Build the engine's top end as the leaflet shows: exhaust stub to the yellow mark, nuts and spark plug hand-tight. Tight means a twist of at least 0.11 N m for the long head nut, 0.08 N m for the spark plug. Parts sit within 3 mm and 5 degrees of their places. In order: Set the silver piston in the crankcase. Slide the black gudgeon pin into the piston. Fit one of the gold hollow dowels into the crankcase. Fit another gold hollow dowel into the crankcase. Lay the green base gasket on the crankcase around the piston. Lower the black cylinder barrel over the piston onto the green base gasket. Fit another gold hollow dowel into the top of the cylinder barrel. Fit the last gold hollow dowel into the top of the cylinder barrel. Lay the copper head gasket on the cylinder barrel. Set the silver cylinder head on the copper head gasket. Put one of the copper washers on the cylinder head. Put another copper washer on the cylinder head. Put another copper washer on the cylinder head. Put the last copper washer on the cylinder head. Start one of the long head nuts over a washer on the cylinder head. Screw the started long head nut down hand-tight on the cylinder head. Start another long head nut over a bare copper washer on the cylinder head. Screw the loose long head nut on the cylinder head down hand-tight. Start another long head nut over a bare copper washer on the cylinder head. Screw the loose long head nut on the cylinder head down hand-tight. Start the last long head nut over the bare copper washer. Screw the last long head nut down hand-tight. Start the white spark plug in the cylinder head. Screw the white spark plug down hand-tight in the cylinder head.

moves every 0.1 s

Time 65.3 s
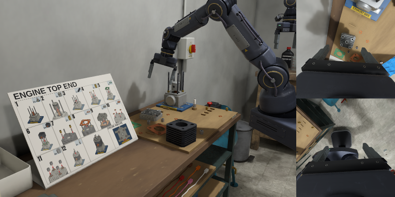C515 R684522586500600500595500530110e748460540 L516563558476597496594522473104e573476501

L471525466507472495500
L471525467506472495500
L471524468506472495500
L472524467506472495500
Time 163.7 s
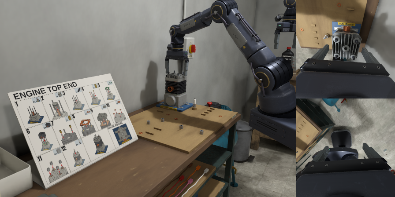C515 R684522586500600500595500530110e748461540 L542558595500600500419500558108e586478533

L498475465
L497490451
L496505445500500500460
L496514447500500500460
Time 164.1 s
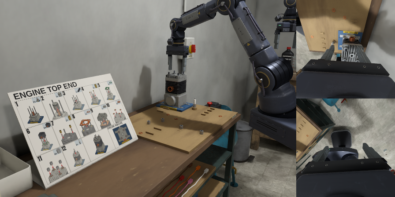C515 R684522586500600500595500530110e748461540 L541552578500600500419500558068e588470519

L497527454500500500460
L498538462500500500468
L498544466
L498546467
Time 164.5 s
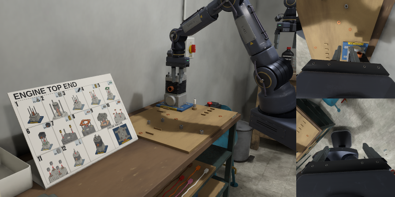C515 R684522586500600500595500530110e748461540 L540567561500600501419500559028e587468512

L498546467
L498545468
L498544468
L499544470
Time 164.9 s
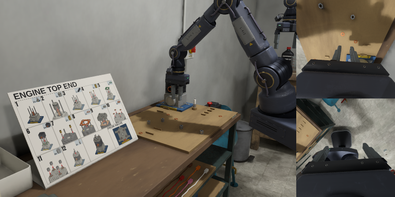C515 R684522586500600500595500530110e748461540 L539586548500600500419500558028e582471513

L500537478
L500527488
L500513495
hold
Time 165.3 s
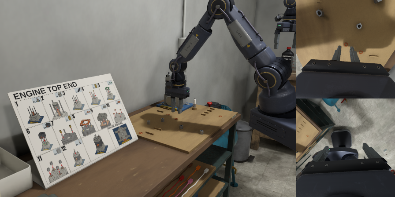C515 R684522586500600500595500530110e748461540 L538598542500600500419500558028e577476516

hold
L501508501
L501517501
L501521500
